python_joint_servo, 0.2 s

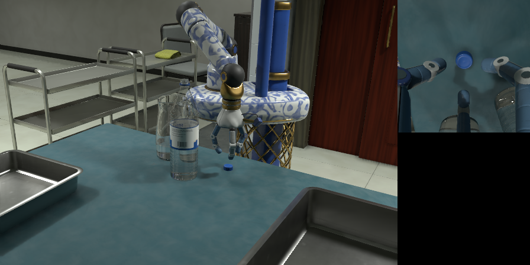R joints -44 59 52 91 127 -57 -90, 175 502 64, 0 0 -100, 93 37 0, 52, tips 0 -34 147, 30 17 146, -30 17 146. Torso joints 515. Camera 560 1709 587, -21 -92 -34, -98 22 2
arm.servo_j([-0.761, 1.032, 0.900, 1.588, 2.218, -0.993, -1.563])
arm.gripper.move(0.052)
arm.move_thumb(0.000, -0.034, 0.147)
arm.move_index(0.030, 0.017, 0.146)
arm.move_middle(-0.030, 0.017, 0.146)
torso.move(0.515)

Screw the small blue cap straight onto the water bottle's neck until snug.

arm.servo_j([-0.768, 1.064, 0.875, 1.595, 2.187, -0.957, -1.548])
arm.gripper.move(0.044)
arm.move_thumb(0.000, -0.030, 0.146)
arm.move_index(0.026, 0.015, 0.145)
arm.move_middle(-0.026, 0.015, 0.145)
